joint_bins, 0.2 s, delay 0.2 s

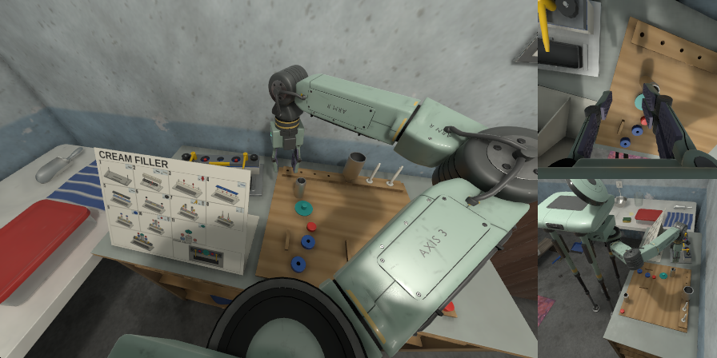R joints 52 111 -82 110 -69 91 42, 673 46 935, 1 -3 -100, 31 -95 3, 48. Torso joints 613. Base. Head 11 47. Camera 234 15 1342, 67 13 -73, 19 -98 0

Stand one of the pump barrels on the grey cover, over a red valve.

159 124 140 148 129 131 112 103 128 128 128 128 128 128
